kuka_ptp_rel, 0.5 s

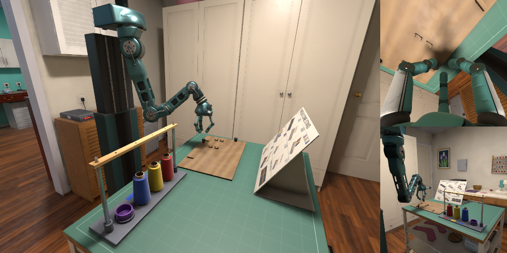R joints -33 7 123 -13 -93 -167, 396 171 109, -2 -3 -100, -97 -24 3, 28, tips 0 -24 152, 18 10 151, -18 11 151. Torso joints 761. Base. Camera 838 -670 452, -50 80 -32, 85 53 0

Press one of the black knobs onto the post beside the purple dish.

PTP_REL {A1 -6.31, A2 -1.34, A3 -4.14, A4 1.34, A5 7.13, A6 0.78}
GRIP(33.1)
SET_thumb({thumb_x 0.0, thumb_y -1.3, thumb_z 0.8})
SET_index({index_x 4.1, index_y 1.9, index_z 1.4})
SET_middle({middle_x -3.5, middle_y 2.1, middle_z 1.4})
